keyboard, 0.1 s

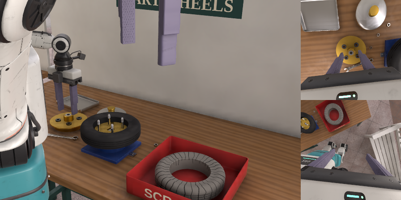R -6 128 522, 0 100 0, 44 0 -90, 128. L -314 550 1205, 0 100 0, 85 0 -52, 60. Base. Camera 620, 0 39 92, 100 -1 0

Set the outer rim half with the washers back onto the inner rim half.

L> f10
